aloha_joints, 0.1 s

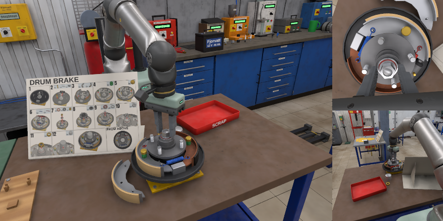R joints 4 54 11 62 -11 66 63, 710 19 145, 0 -1 -100, -82 -57 0, 36. Torso joints 587. Camera 1232 -169 487, -84 31 -44, 37 93 -6
[0.069, 0.936, 0.201, 1.075, -0.184, 1.144, 1.093, 0.33, 0.587]

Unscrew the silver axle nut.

[0.025, 0.932, 0.112, 1.070, -0.105, 1.145, 1.518, 0.33, 0.586]
